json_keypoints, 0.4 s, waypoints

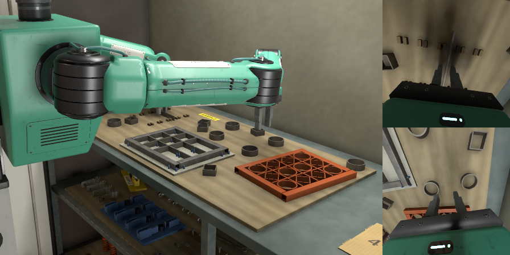R 730 -31 961, -1 0 -100, 99 13 -1, 36. L 626 466 894, 0 0 -100, 99 11 0, 20. Base. Camera -190 -1064 1422, 50 80 -33, 85 -53 1
{"right": {"points": [731.2, -31.1, 1081.3, 702.6, -34.7, 961.5, 758.1, -27.4, 961.1]}, "left": {"points": [625.4, 465.7, 1013.6, 645.7, 468.3, 893.7, 605.9, 464.1, 893.6]}, "base": [0.0, 0.0, 0.000]}

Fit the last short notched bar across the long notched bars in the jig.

{"right": {"points": [730.9, -31.0, 1081.3, 702.5, -34.6, 961.4, 758.0, -27.3, 961.1]}, "left": {"points": [625.7, 466.0, 1010.9, 646.1, 468.6, 891.0, 606.3, 464.3, 890.8]}}
